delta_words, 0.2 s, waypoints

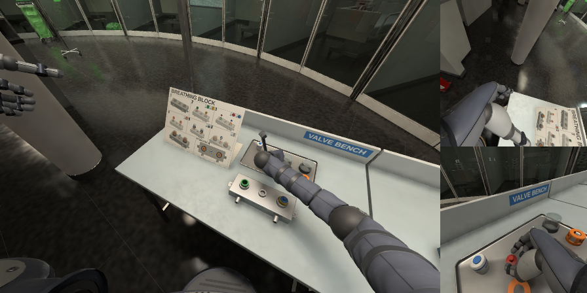R 254 634 534, -8 77 63, 99 0 13, 12, tips 15 28 124, 15 66 126, 7 43 74, -10 41 66, -21 39 60. L -364 152 311, 35 65 67, 90 -43 -5, 96, tips 15 12 123, 21 -106 124, 4 -106 125, -13 -107 122, -28 -104 102. Base. Camera 660, 0 73 68, 100 0 0

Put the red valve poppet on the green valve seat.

R right 0 close 8t500505500i501494500m500500500r500500499l500500500 L right 0 B500500500
